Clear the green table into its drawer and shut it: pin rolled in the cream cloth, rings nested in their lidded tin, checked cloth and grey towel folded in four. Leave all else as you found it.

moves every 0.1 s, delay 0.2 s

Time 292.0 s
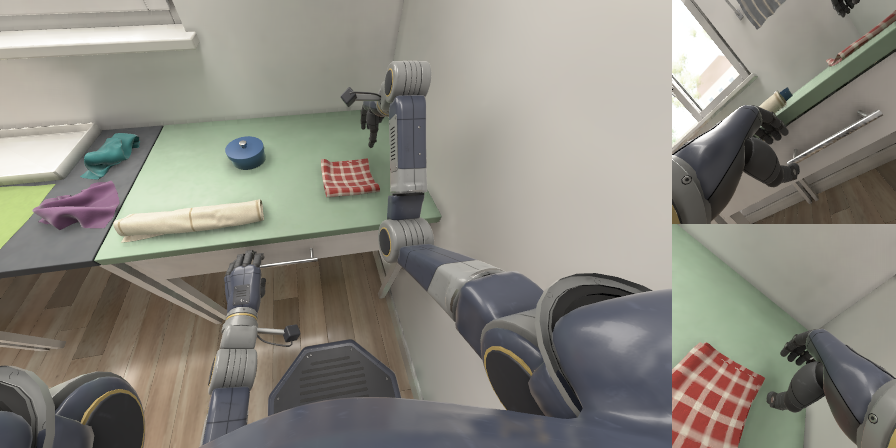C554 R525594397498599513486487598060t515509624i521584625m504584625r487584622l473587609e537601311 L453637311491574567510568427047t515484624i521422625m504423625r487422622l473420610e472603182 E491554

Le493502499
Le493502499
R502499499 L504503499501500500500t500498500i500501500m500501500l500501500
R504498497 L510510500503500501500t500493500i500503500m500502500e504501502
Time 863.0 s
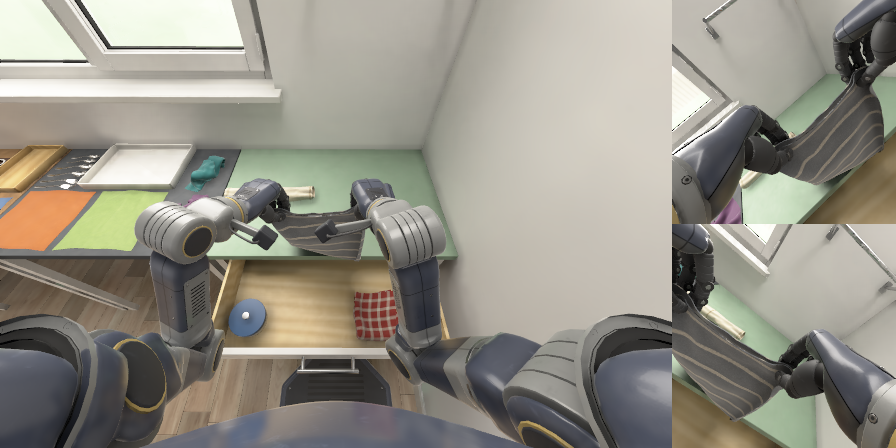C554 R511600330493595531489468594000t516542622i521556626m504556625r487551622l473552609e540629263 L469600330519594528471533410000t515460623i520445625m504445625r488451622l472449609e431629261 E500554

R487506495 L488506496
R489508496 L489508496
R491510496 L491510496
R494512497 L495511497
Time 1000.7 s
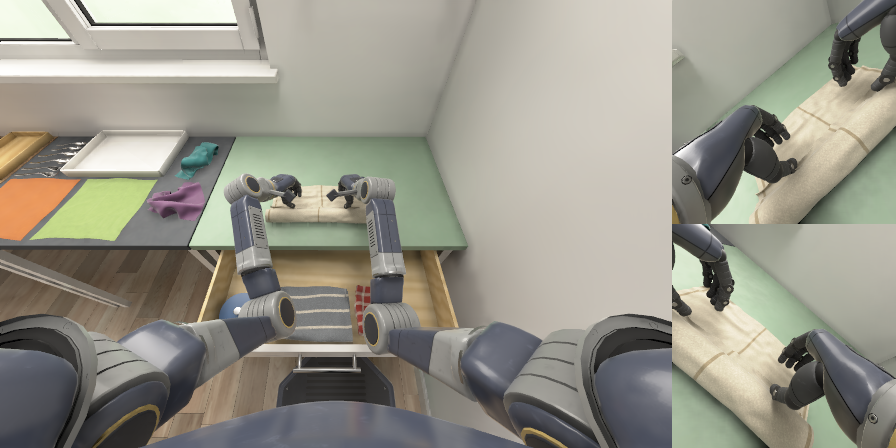C554 R508643379485598515478482596037t515519624i521571625m504571625r487571622l472573609e528622273 L466644380519597514470520407031t515476624i521430626m504430625r487430622l472427610e466622278 E500554

R500486500l500502500 L501486499499500501500t500502500i500498500m500498500r500498500l500498500
R500486500t500503500 L500486499
R500486500i500501500m500501500r500501500l500501500 L500486500t501502500i500498500m500498500r500498500l500498500
R500486499 L501487500m500499500r500499500e505494506
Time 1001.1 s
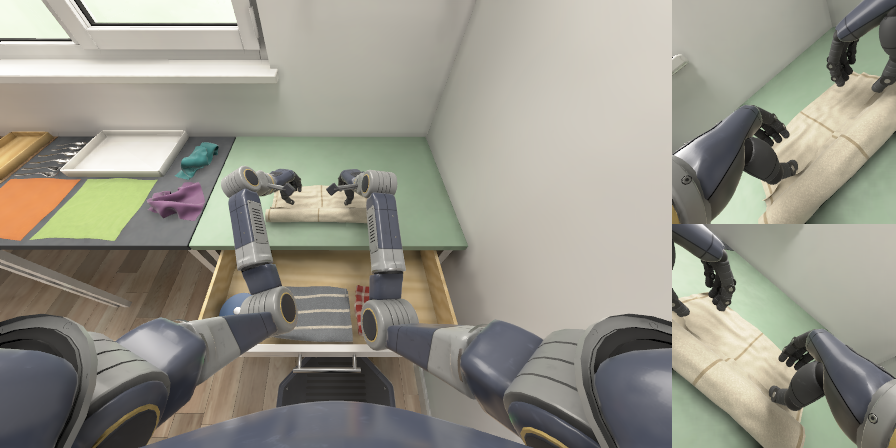C554 R508637380485598515478481596040t515519624i521573625m504573625r487574622l472576609e527621275 L467637380518597514470519407037t514479624i521427626m504427625r487426622l472424610e466621280 E500554

R500487499 L501487500
R500492499 L501491500
hold
hold
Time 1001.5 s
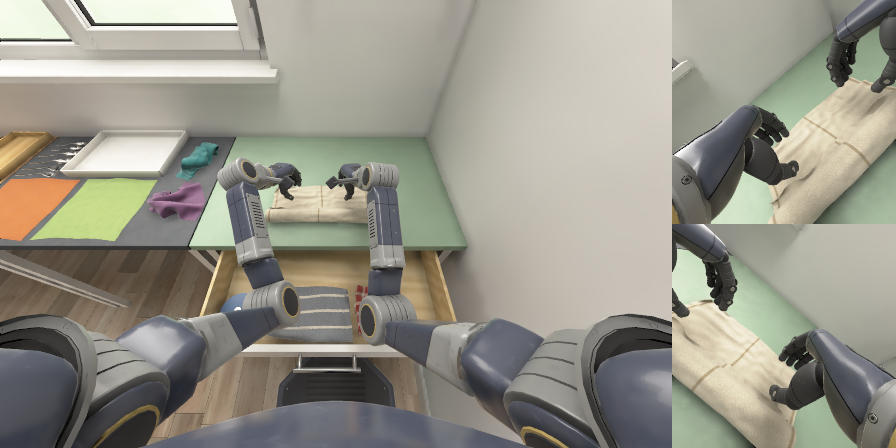C554 R508633380485598515478482596040t515519624i521574625m504574625r487574622l472576609e526619277 L467633380518597514470519407040t515481624i521426626m504426625r487425622l472423610e468619283 E500554

R500499499
Lt515495501i501490500m500495501r500499500
Lt540473493i502468495m500479503r499488501l499496499
Lt551452477i504447484m500445495r498471500l495486497
Lt536437461i504448477m500432479r496443485l491470489
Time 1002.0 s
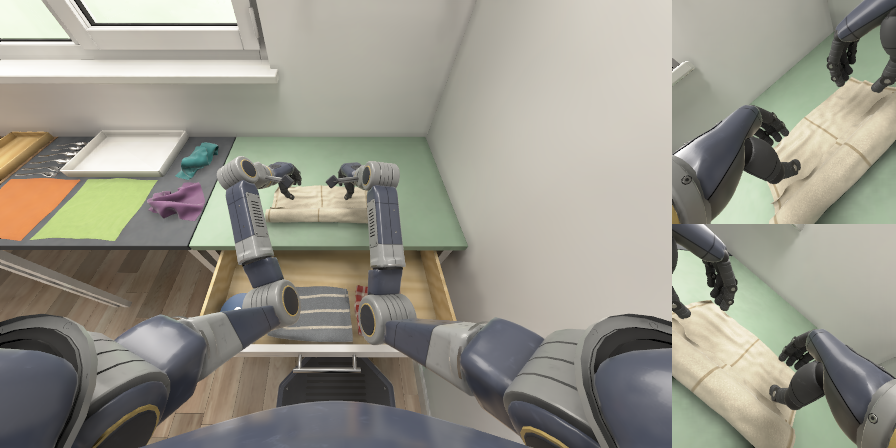C554 R508633380485598515478482596040t515519624i521574625m504574625r487574622l472576609e526619277 L467633380518597513470519407042t524478625i521420626m504423626r487425622l472423610e468619283 E500554

Lt498437455i503467480m501448475r497448480l490463481
Lt486460470r498464478l493471481
Lt487483487i501493493m500491491l497486488
Lt494495497i501495495r499493493l499494493
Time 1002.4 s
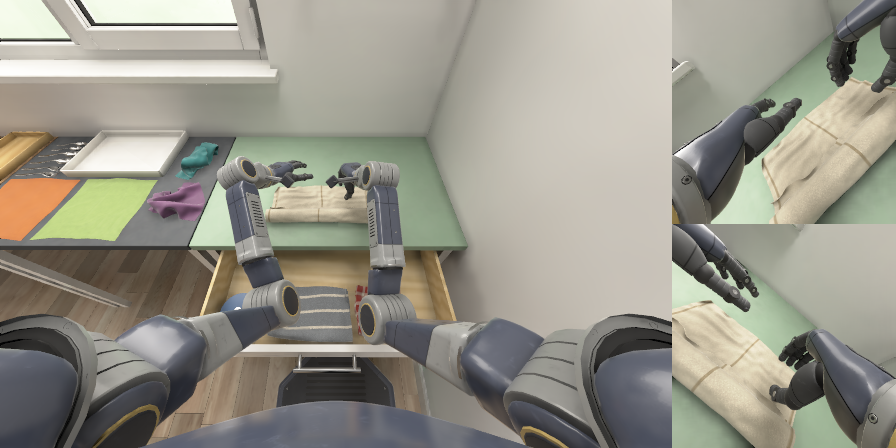C554 R508633380485598515478482596040t515519624i521574625m504574625r487574622l472576609e526619277 L467633380518597513470519407030t561401578i526362602m504350605r483362604l461383592e468619283 E500554

R501499499t500498500i500502500m500502500r500502500l500502500 L501500498501499500500t497498499
R507499500501501499500 L506504492503497500500t498499500
R514498500501502499500t500497500i500503500m500503500r500503500l500503500 L511508485505495501500i500500499
R517498500501503499500 L514509481506494502500
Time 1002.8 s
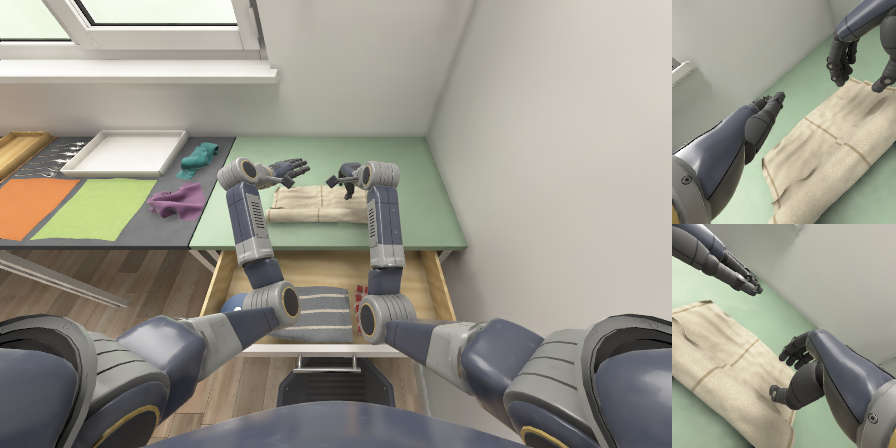C554 R509632380486598516478481596042t515518624i521575625m504575625r487576622l472578609e526619276 L468633379518597516472520406029t555396574i527357597m504346602r482355597l460377585e468620280 E500554

R517498500501503499500t500497500i500503500m500503500r500503500l500503500 L514509481507494502500
R517498501501503499500 L514509482507494502500
R516498501501503499500t500497500i500503500m500503500r500503500l500503500 L513509482507493502500
R516498501501503498500 L514509482506493501500
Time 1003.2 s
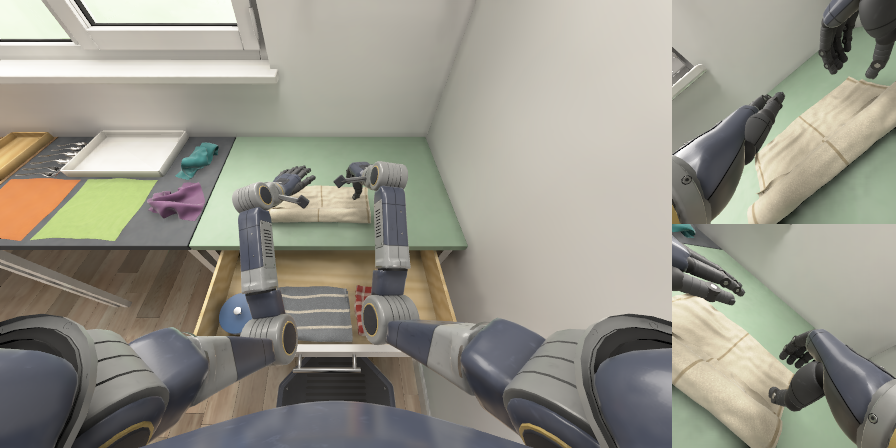C554 R517632381488598518482480596048t515515624i521578625m504579625r487579622l472581609e528620277 L473638372513595527480529406029t555396575i527357597m504346602r482355597l460377585e466628264 E500554

R517498500501503498500t500497500i500503500m500503500r500503500l500503500e499500501 L514510482506494501500
R517498500501503499500 L513510482507494502500
R516498500501503499500t500497500i500503500m500503500r500503500l501503500 L513510483507494502500
R516498501501504499500 L512510484506494501500
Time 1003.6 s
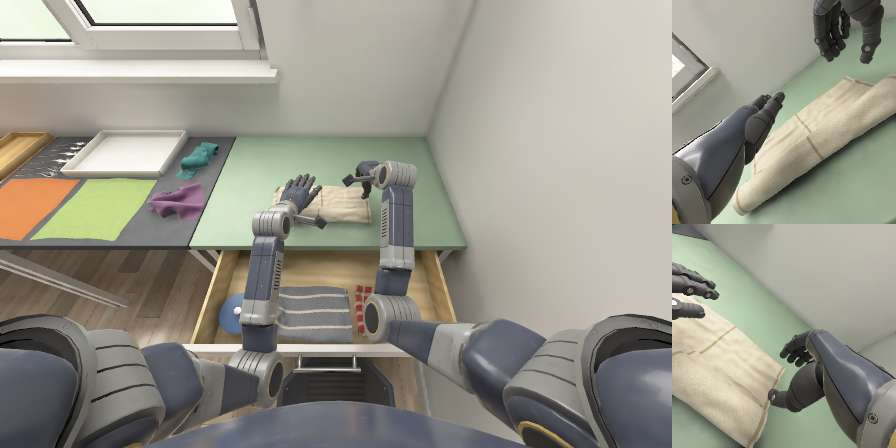C554 R524631381491598520486479597054t515512624i521581625m504582625r487582622l472584609e528620277 L479642365508592537488538408029t555396575i527357597m504346602r482355597l460377585e459632250 E500554

R516498501501503499500t500497500i500503500m500503500r500503500l500502500 L511511485505495501500
R516498500501503498500 L510510487504497501500
R517499500501503498500t500497500i500503500m500503500r500503500l500502500 L510511488502498500500
R517498501501503499500 L508512488502498500500
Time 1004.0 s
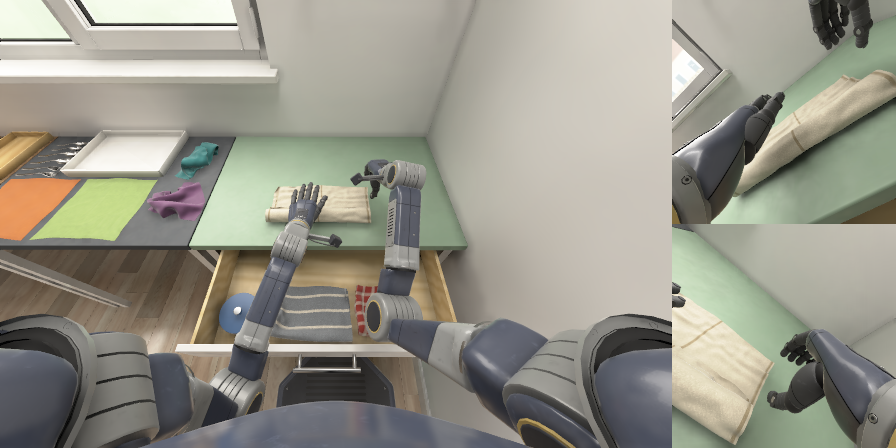C554 R530630382493597521490478597059t515510624i521584625m504584625r487585622l472587609e529620277 L483645360504589545494545411029t555396575i527357597m504346602r482355597l460377585e452633243 E500554

R516498501501503499500t500497500i500503500m500503500r500503500l500503499 L507512489502497500500
R516498500501503498500 L507511489502497500500
R516498500501503498500t500497500i500503500m500503500r500503500l500503499 L507512489502498499500
R516498500501503499500l501501500 L506513489502498500500
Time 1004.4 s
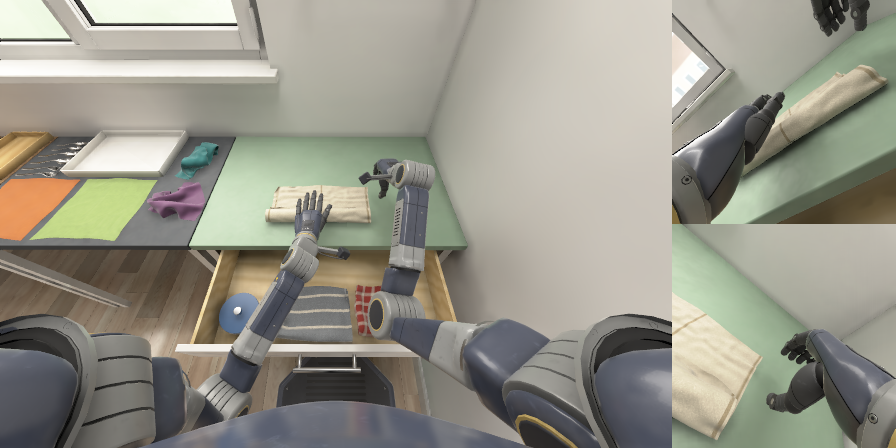C554 R538630383497597523494477597066t515507624i521588625m504588625r487588622l472590609e531621278 L487651355502588548497548412029t555396575i527357597m504346602r482355597l460377585e445633240 E500554

R515498501501503499500 L506511491502498500500
R510499500501502499500l501500500 L504506494
Rl499500500
hold
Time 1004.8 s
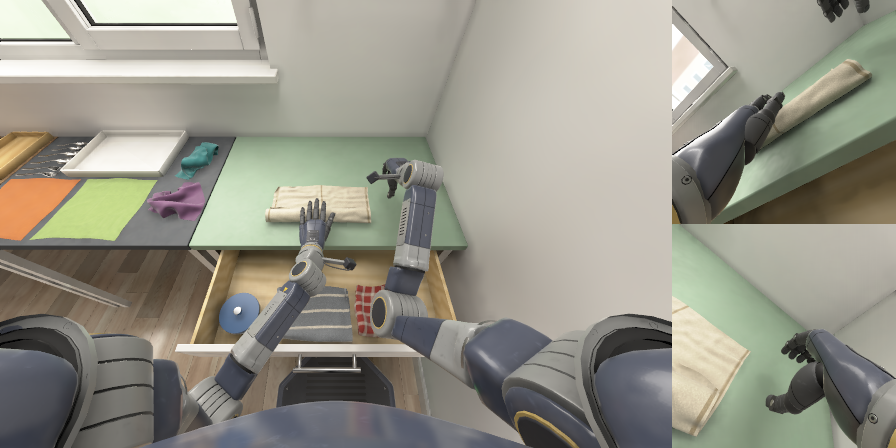C554 R544629383499597524498476597070t515505624i521589625m504590625r487590622l473591608e532621278 L489656351501586550500550414029t555396575i527357597m504346602r482355597l460377585e442632239 E500554

hold
hold
Rl500502499 L500504501
L500508502
L499510503
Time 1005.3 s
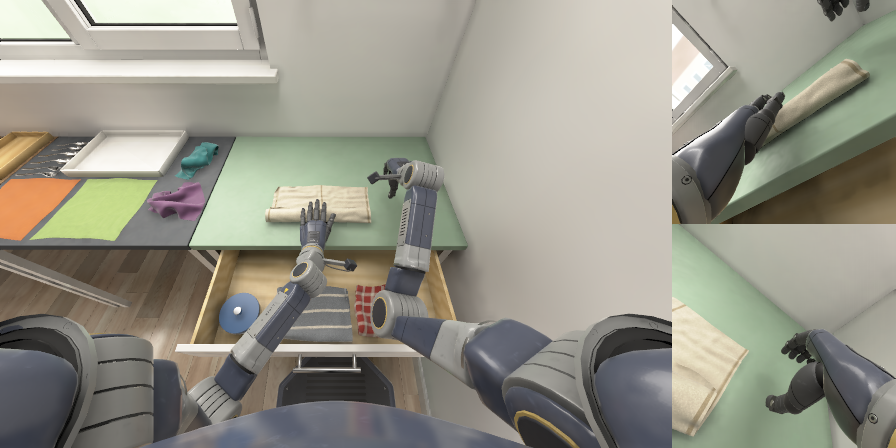C554 R544630383499597524498476597070t515505624i521589625m504590625r487590622l472590609e532621278 L489656351501586550500550414029t555396575i527357597m504346602r482355597l460377585e442632239 E500554

L499509503
hold
L500501500
L500500499
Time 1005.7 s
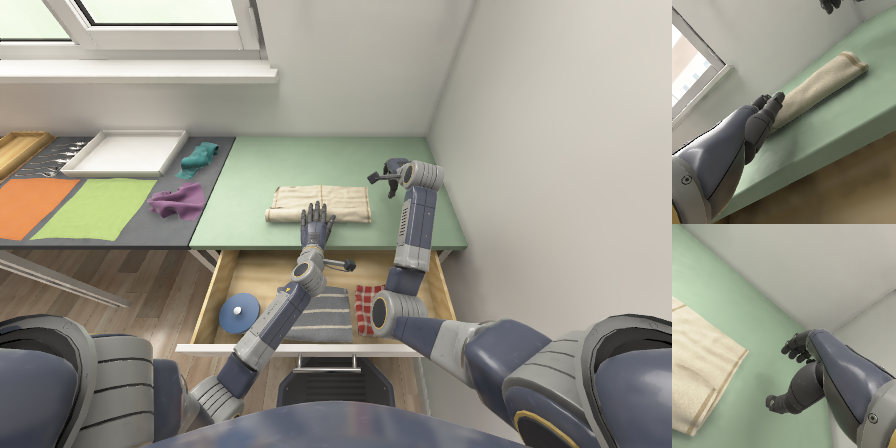C554 R544630383499597524498476597070t515505624i521589625m504590625r487590622l473588609e532621278 L489660353501586550499550414029t555396575i527357597m504346602r482355597l460377585e443632239 E500554

hold
hold
L500501499
hold
L500502499
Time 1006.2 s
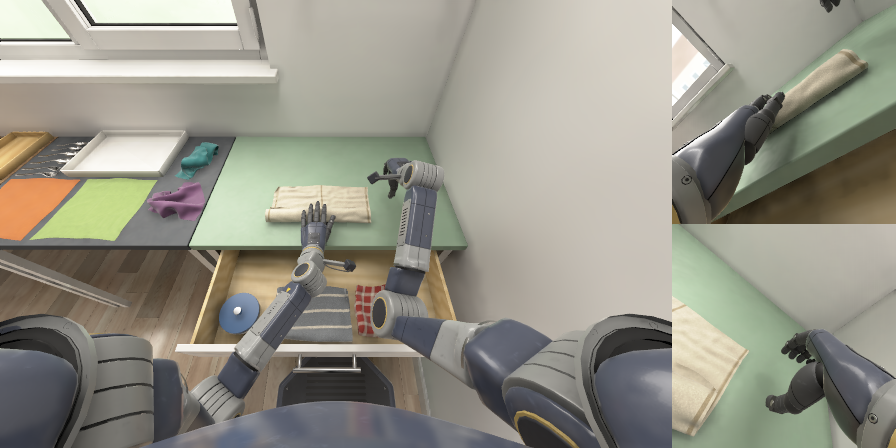C554 R544630383499597524498476597070t515505624i521589625m504590625r487590622l473588609e532621278 L489660353501586550500550414029t555396575i527357597m504346602r482355597l460377585e443632239 E500554

L500502499
L500502499
L500501499
L500501499
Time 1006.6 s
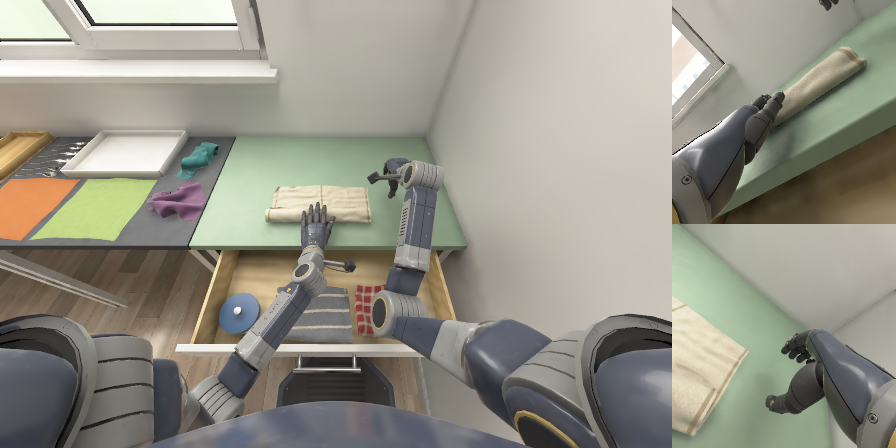C554 R544630383499597524498476597070t515505624i521589625m504590625r487590622l473588609e532621278 L489661353501586550499550414029t555396575i527357597m504346602r482355597l460377585e443632239 E500554

L500502499
L500502501
L499503503r500501501
L499502506i500501502
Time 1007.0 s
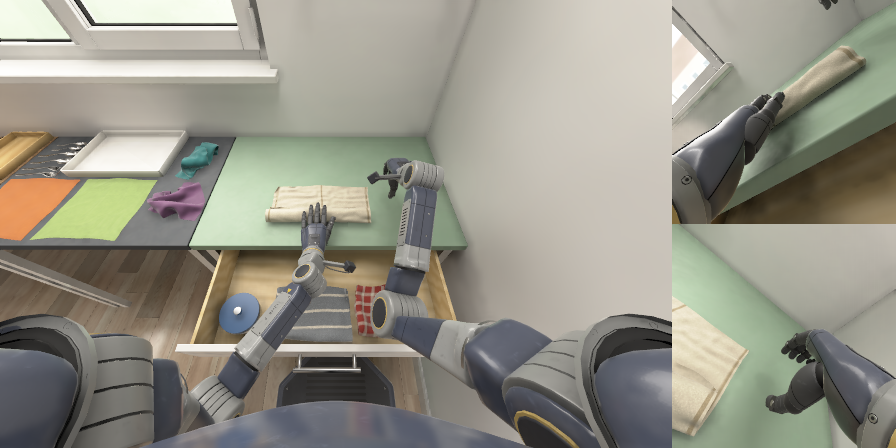C554 R544630383499597524498476597070t515505624i521589625m504590625r487590622l473588609e532621278 L489662353501586551499551414030t555396575i527356596m504346602r482354597l460377585e443632239 E500554

L500502507r500502501
L500502509499500500500r500502501
L500502510l500502503
L500502511
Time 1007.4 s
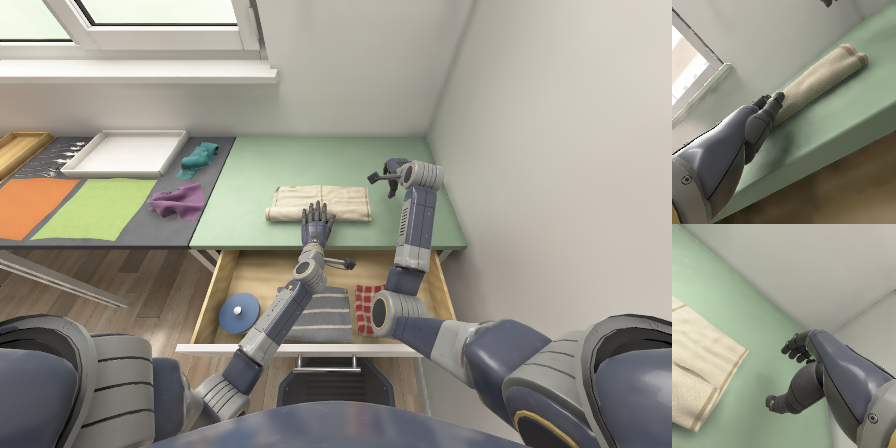C554 R544630383499597524498476597070t515505624i521589625m504590625r487590622l473588609e532621278 L489662356500586551499551414030t555396575i527356596m504346602r482355597l460376583e445633240 E500554

L500502511i500502502l500503504
L500502511l500504505
L499502510i501501502
L500502511l501504505
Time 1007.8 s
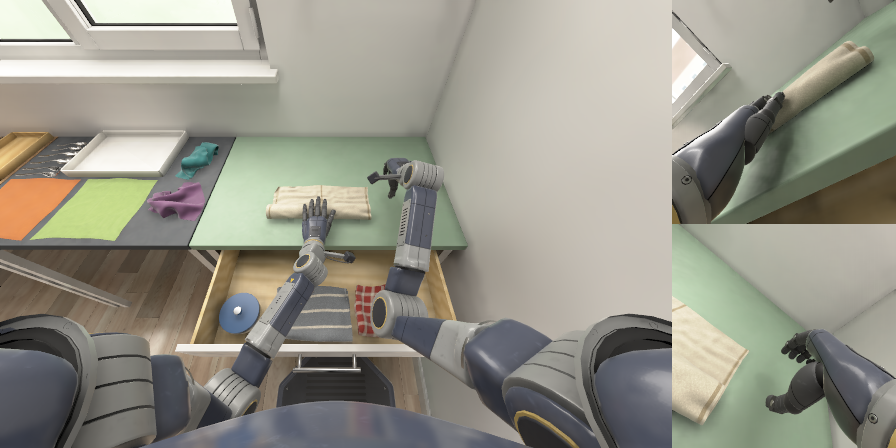C554 R544630383499597524498476597070t515505624i521589625m504590625r487590622l473588609e532621278 L489662361500586551499551414030t555396575i526357597m504346602r482356598l459375583e450633242 E500554

L500503511i500500499l501502502
L499503511i500500499l501502502
L499503511l501504503
L499503511t500501502
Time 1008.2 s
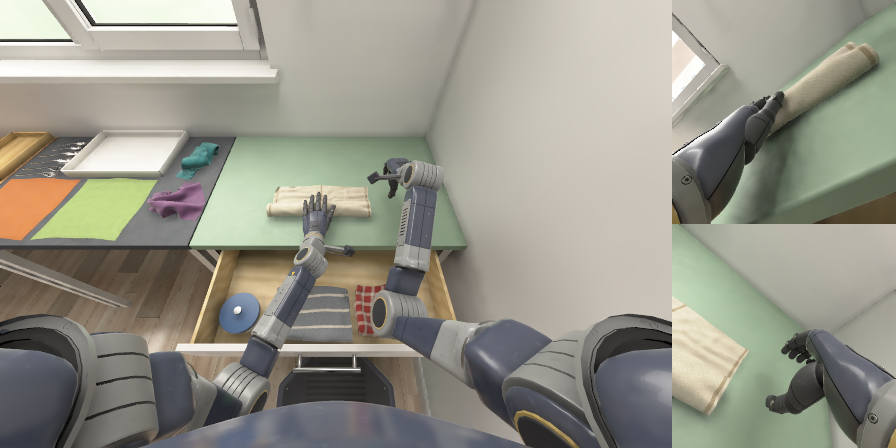C554 R544629383499597524498476597070t515505624i521589625m504590625r487590622l473588609e532621279 L489662366501586551499551414028t555395573i527358598m504346602r482356598l460377585e455632246 E500554

R500499500 L499504511
L499504511l501501501
L499504511t501502503l500500501
L499504511t502503504l500498499
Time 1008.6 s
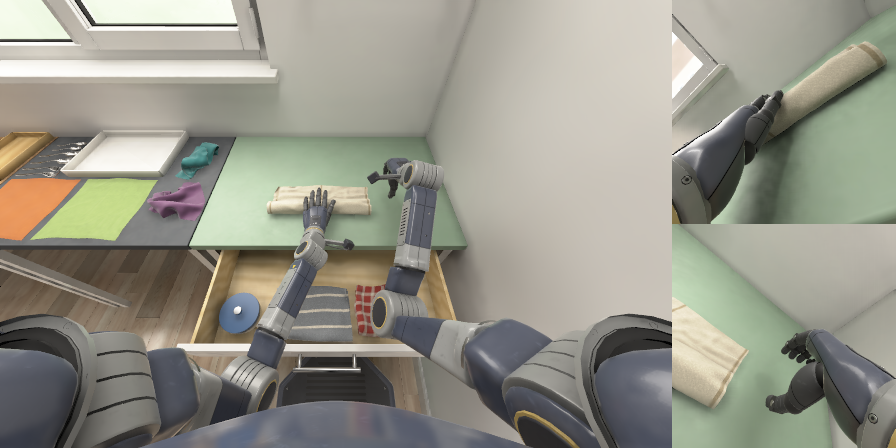C554 R544629383499597524498476597070t515505624i521589625m504590625r487590622l473588609e532621279 L489661371502586552499552414028t555394572i527357597m504346602r482356598l461380587e459632249 E500554

L498504511t502503504l499497498
L498504511
L499504510t502504505
L499504510t502504505
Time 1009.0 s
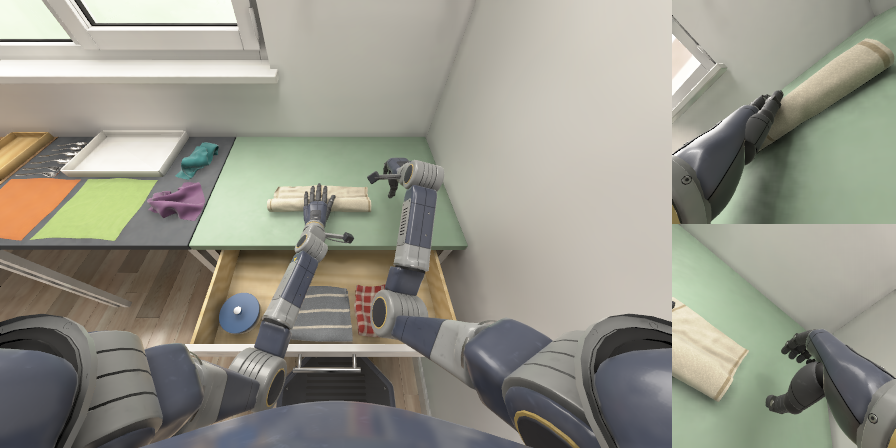C554 R544629383499597524498476597070t515505624i521589625m504590625r487590622l473588609e532621279 L489661377502586551500551414028t555395572i527357597m504346602r482356598l460377585e463631253 E500554

L499505511t502504505
L499505511t503504504
L499505510
L499505510t502503503
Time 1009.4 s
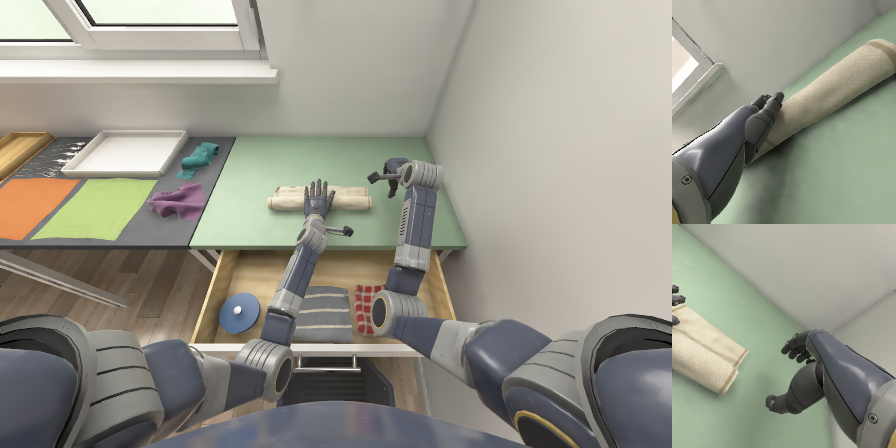C554 R544629383499597524498476597070t515505624i521589625m504590625r487590622l473588609e532621279 L489660381502586551500551414029t554396574i527357597m504346602r482356598l460377585e465630257 E500554

L499504510t504503503
L499504510t505503503
L500504510t504502502
L499503510
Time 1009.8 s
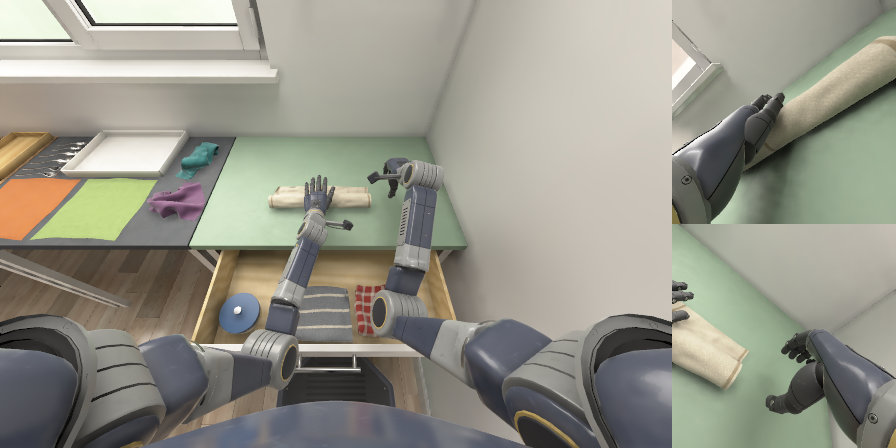C554 R544629383499597524498476597070t515505624i521589625m504590625r487590622l473588609e532621279 L489660386502586551500551414031t556397576i527357597m504346602r482356598l460377585e468628262 E500554

L498503510
L499503511
L499503511t501501501
L499502510t501500500
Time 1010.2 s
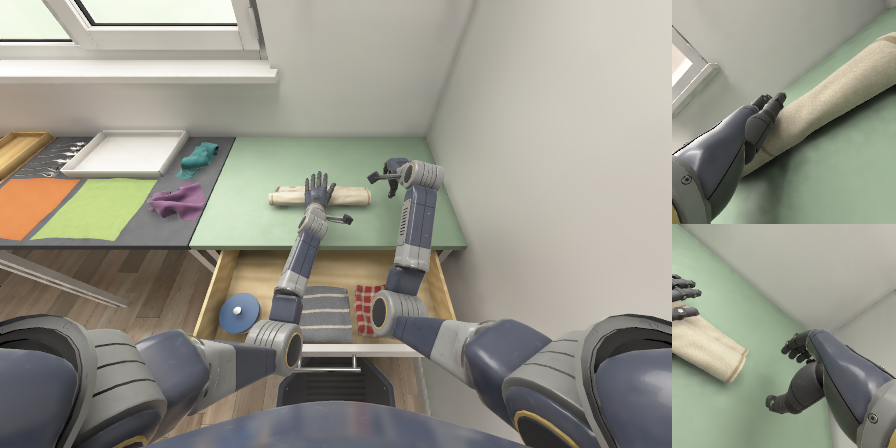C554 R544629383499597524498476597070t515505624i521589625m504590625r487590622l473588609e532621278 L489660391502586550500550414031t557398576i527357597m504346602r482356598l460377585e470626267 E500554

L499502510
L499503510t500499499
L499503510
L499503510t501500499
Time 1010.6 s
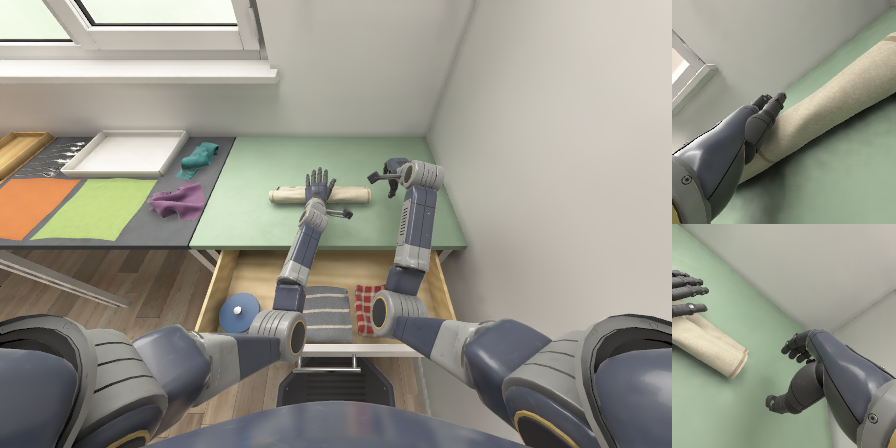C554 R544629383499597524498476597070t515505624i521589625m504590625r487590622l473588609e532621278 L489659396502586550500550414031t557397576i527357597m504346602r482356598l460377585e472623272 E500554

L498502510t501500499
L498502508
L499502506t501500499
L499502504t499500499
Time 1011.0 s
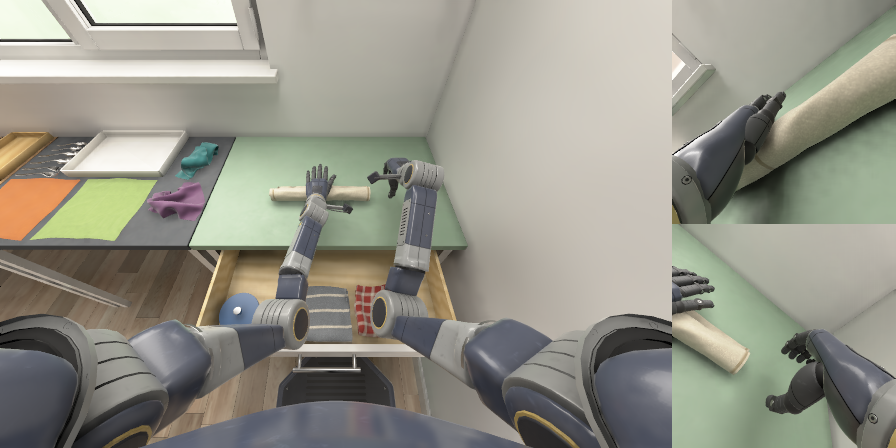C554 R544629383499597524498476597070t515505624i521589625m504590625r487590622l473588609e532621278 L489659401501587550500550413030t557397575i527357597m504346602r482356598l460377585e473621276 E500554

L499502502
L499502500
Lt501500500
L499502498t500499500
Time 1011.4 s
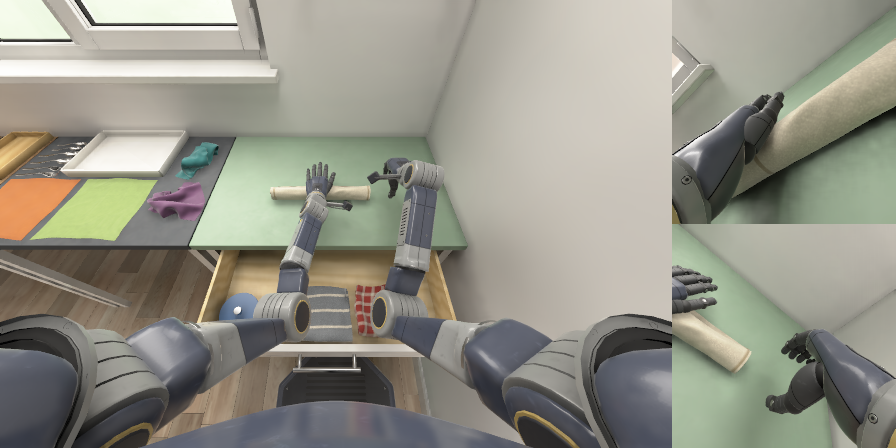C554 R544629383499597524498476597070t515505624i521589625m504590625r487590622l473588609e532621278 L489659403502587550500550413029t554396574i527357597m504346602r482356598l460377585e474619278 E500554

hold
Lt500500501
hold
Lt502501501
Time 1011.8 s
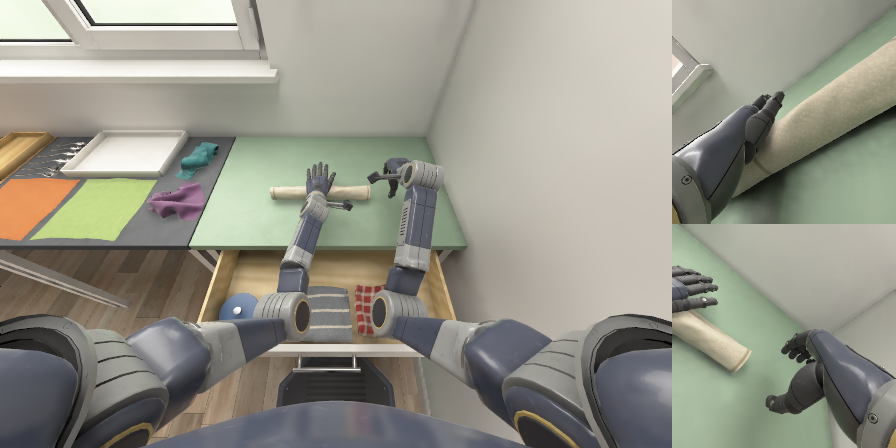C554 R544629383499597524498476597070t515505624i521589625m504590625r487590622l473588609e532621278 L489659403501587550499550413029t555396574i527357597m504346602r482356598l460377585e474619278 E500554

L499498499t499500500
L498495498t499500500
L497493497500500501500t497499500
L498491495t498499500
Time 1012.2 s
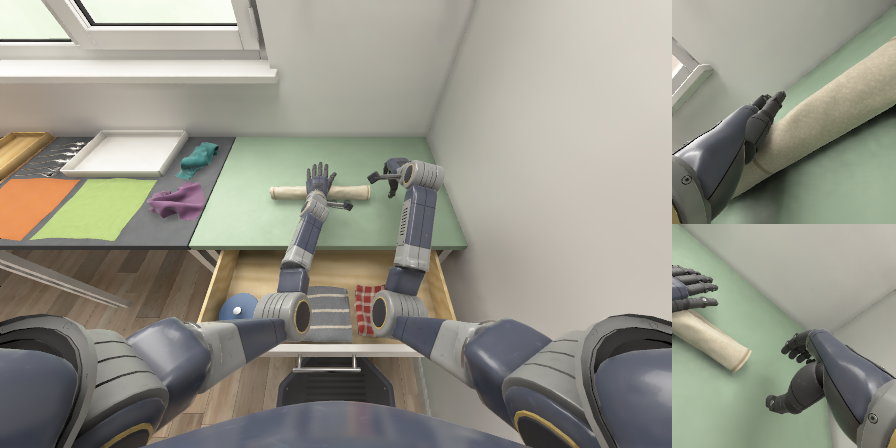C554 R544629383499597524498476597070t515505624i521589625m504590625r487590622l473588609e532621278 L489659402501587550499550413030t556397574i527357597m504346602r482356598l460377585e474620277 E500554

L500491491t498499500
L500494485t501500500
L499496480
L500498476
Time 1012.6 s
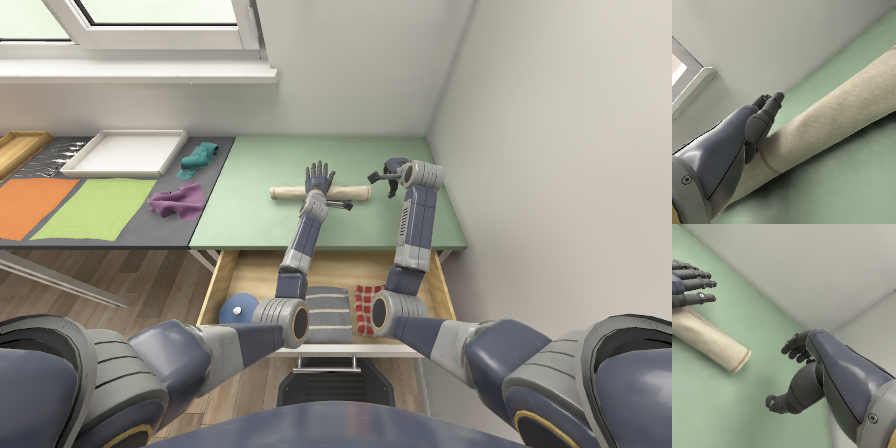C554 R544629383499597524498476597070t515505624i521589625m504590625r487590622l473588609e532621278 L489656399500587550499550413029t554396575i527357597m504346602r482356598l460377585e472622274 E500554

L500499474500500501500t499500500
L500500474t501500500
L500500475t501500500
L499501475t501500500
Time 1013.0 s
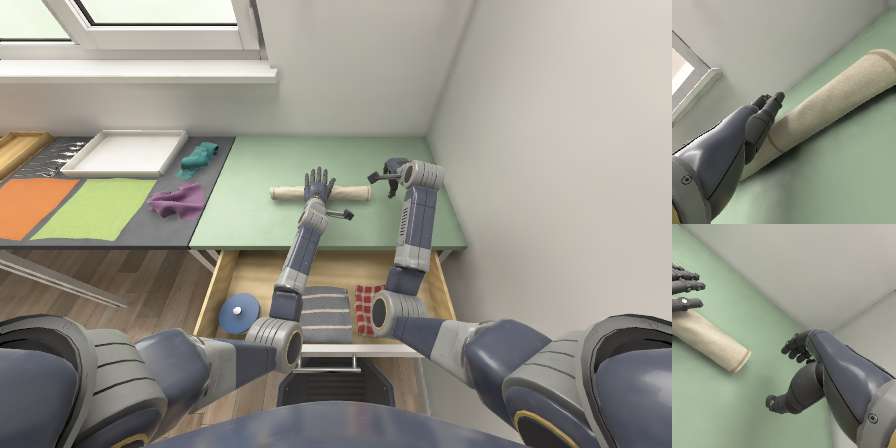C554 R544629383499597524498476597070t515505624i521589625m504590625r487590622l473588609e532621278 L489655390499587550498550413029t555396575i527357597m504346602r482356598l460377585e470626266 E500554

L499501479
L500504485t501500500
L500507491
L500509494
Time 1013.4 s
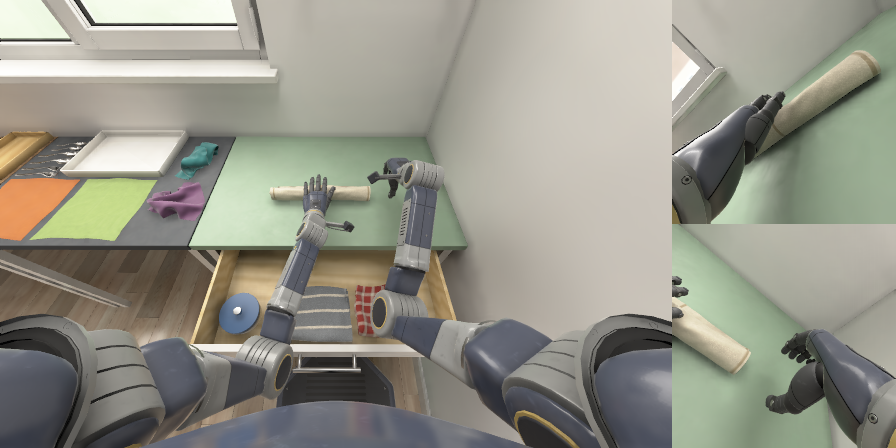C554 R544629383499597524498476597070t515505624i521589625m504590625r487590622l473588609e532621278 L489656380499587550498550413030t556396574i527357597m504346602r482356598l460377585e464630256 E500554

L501507496t499500500
L500503498t498499500
hold
Lt499500500
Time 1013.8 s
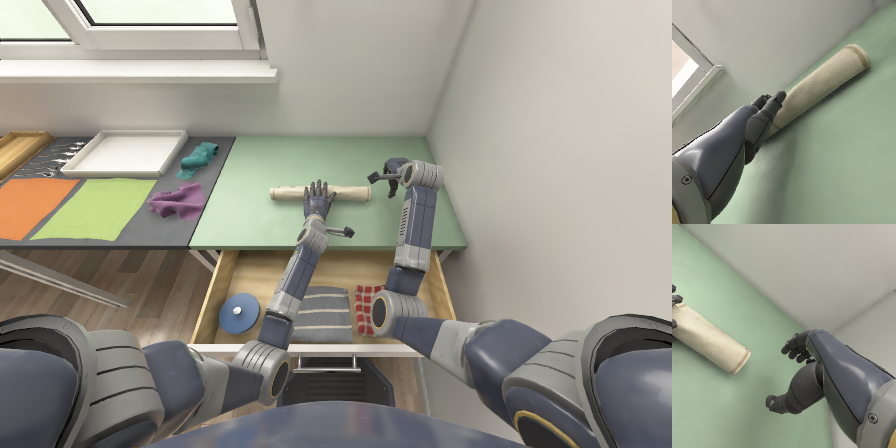C554 R544629383499597524498476597070t515505624i521589625m504590625r487590622l473588609e532621278 L489659378499587550498550413030t558397574i527357597m504346602r482356598l460377585e463630255 E500554

hold
Lt499500500
L500500499t500499500
L500501499
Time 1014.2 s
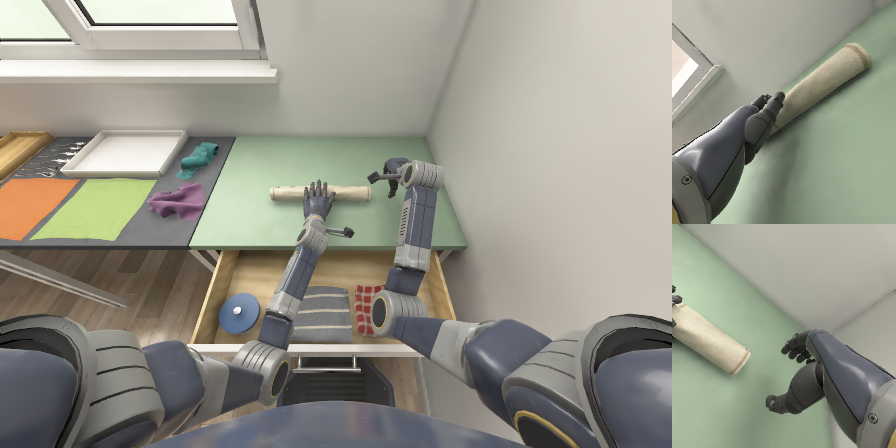C554 R544629383499597524498476597070t515505624i521589625m504590625r487590622l473588609e532621278 L489659378499587550498550413030t556396574i527357597m504346602r482356598l460377585e463630255 E500554

L500502499
L500502499t499500500
L500502499t500500501
Lt499500500
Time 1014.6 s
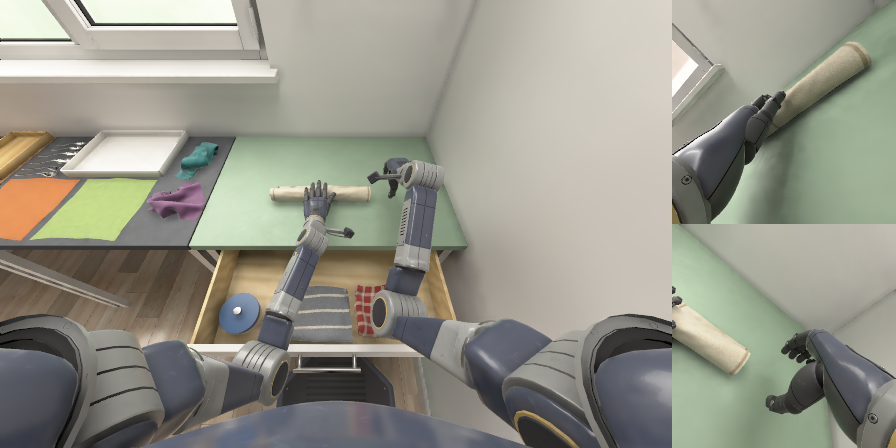C554 R544629383499597524498476597070t515505624i521589625m504590625r487590622l473588609e532621278 L489660378499587550498550413030t556396574i527357597m504346602r482356598l460377585e463630255 E500554

L500501499
L500502500
L500502502
L499502504l500501500
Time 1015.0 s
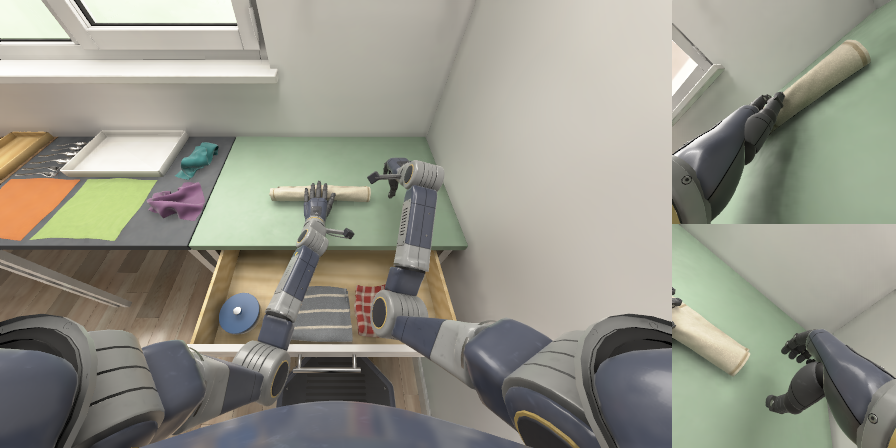C554 R544629383499597524498476597070t515505624i521589625m504590625r487590622l473588609e532621278 L489661378499587550498550413030t555396574i527357597m504346602r482356598l460376585e464630255 E500554

L499502506
L500503508
L500502509l501502502
L500502510
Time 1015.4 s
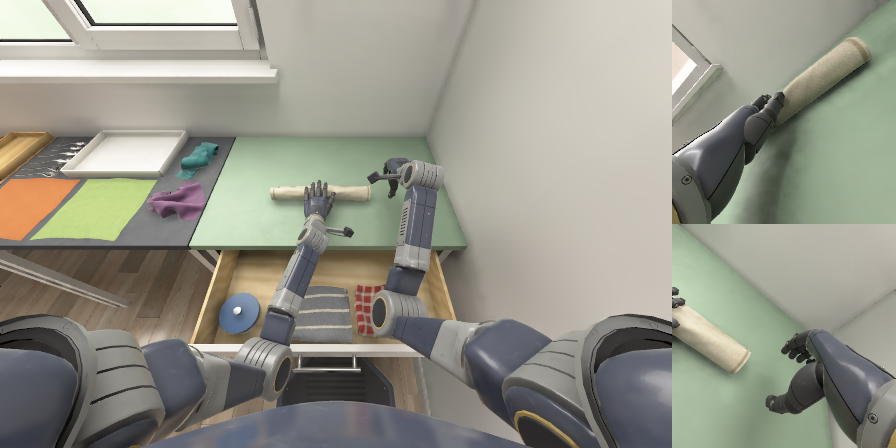C554 R544629383499597524498476597070t515505624i521589625m504590625r487590622l473588609e532621278 L489662381499586550498550414030t555396574i527357597m504346602r482356598l459376582e465629258 E500554

L500502511l501503504
L500502511t500500501
L499503511l501503504
L499503510
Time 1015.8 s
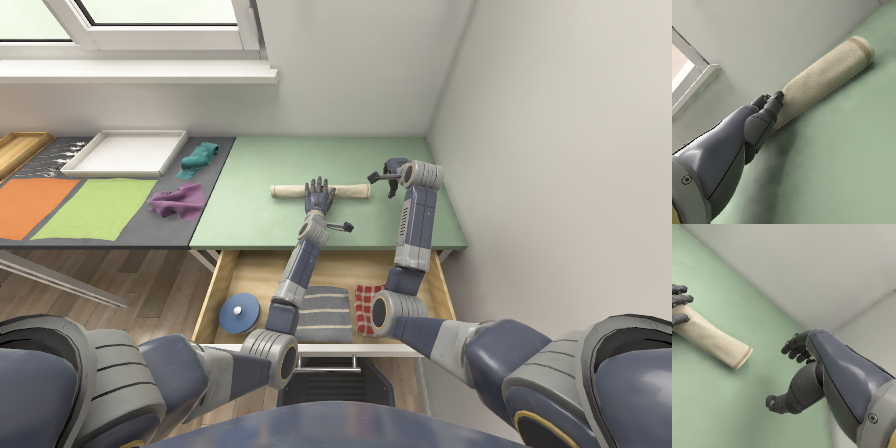C554 R544629383499597524498476597070t515505624i521589625m504590625r487590622l473588609e532621278 L489662386499586551498551414029t555395573i527357597m504346602r482356598l460377584e468628262 E500554

L499503510t500502503
L500504510t500502504
L499504511
L499504511t502503505
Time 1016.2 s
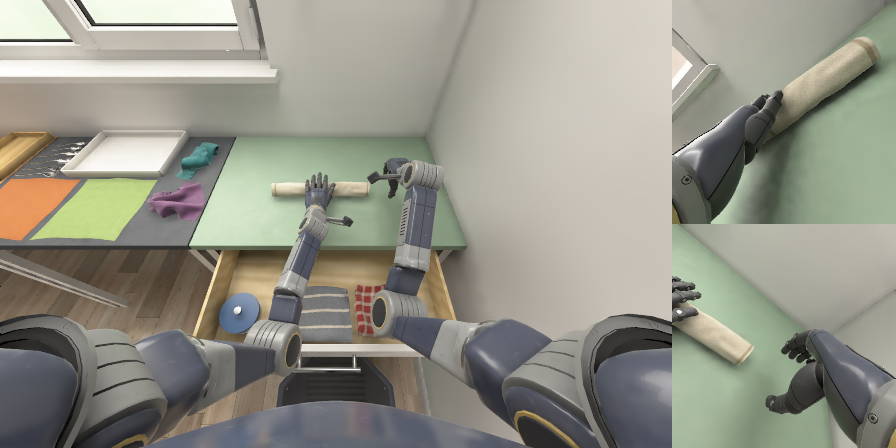C554 R544629383499597524498476597070t515505624i521589625m504590625r487590622l473588609e532621279 L489661391500586551499551414028t554394572i527357597m504346602r482356598l461379587e470626267 E500554

L499504510t502503504l499499499
L498504510l499498498
L498504510t500503504
L499503510t502504504
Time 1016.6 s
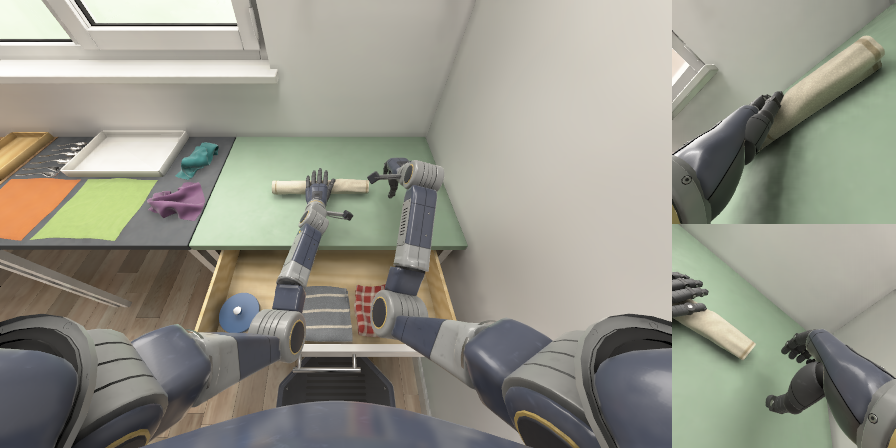C554 R544629383499597524498476597070t515505624i521589625m504590625r487590622l473588609e532621278 L489661397500586551499551414028t554395573i527357597m504346602r482356598l460378586e471623272 E500554

L499504509t503504505
L499504509
L499504508t505504504
L498505506
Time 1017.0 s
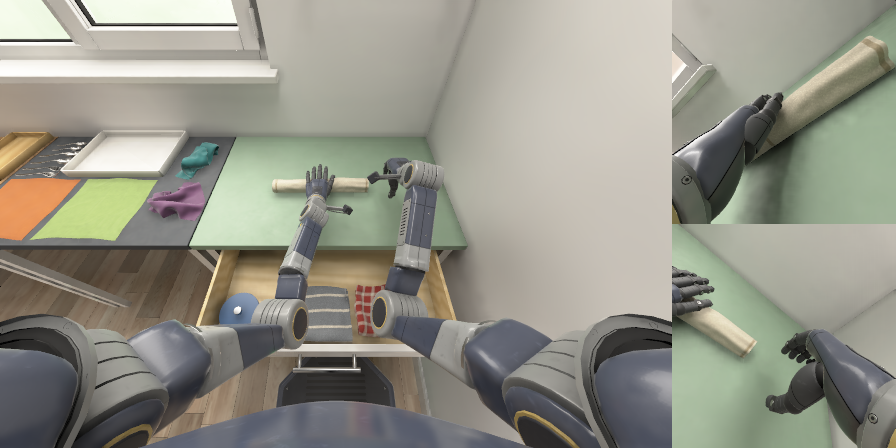C554 R544629383499597524498476597070t515505624i521589625m504590625r487590622l473588609e532621279 L489660402501586551499551414029t555396575i527357597m504346602r482356598l460377585e473621277 E500554

L498505504t503503502
L498504502
L499504501t504503502
hold
